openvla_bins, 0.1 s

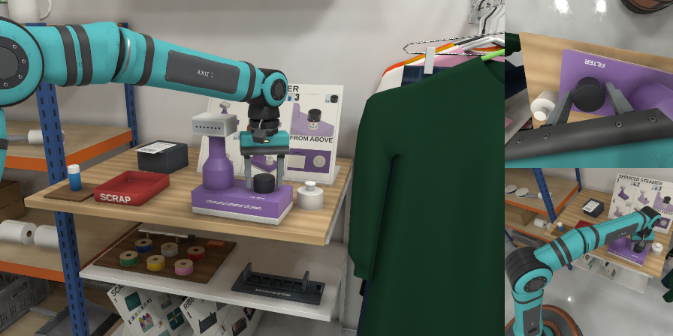R 28 34 1084, 0 95 30, -100 3 -7, 62. Camera 443, -1 -95 -30

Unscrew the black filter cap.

128 128 128 129 168 140 143
